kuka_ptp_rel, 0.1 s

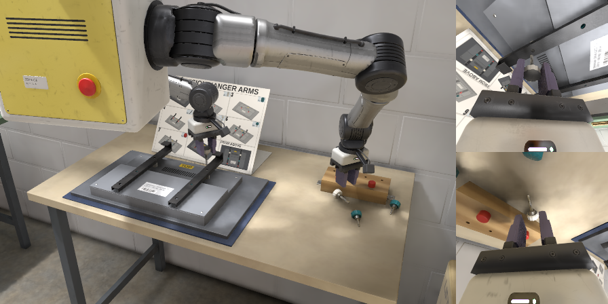R joints 66 72 -113 82 89 -42 -27, 393 -563 885, 2 2 -100, -62 79 0, 26. L joints 67 -3 -105 83 68 -75 133, 394 -131 940, 0 0 -100, -64 76 0, 27. Torso joints 503. Base. Camera -749 -486 1531, 87 22 -45, 24 -97 -1

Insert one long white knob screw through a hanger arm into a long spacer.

R: PTP_REL {A1 -1.16, A2 -1.16, A3 0.01, A4 -1.53, A5 0.05, A6 0.87, A7 -0.22}
L: GRIP(1.0)
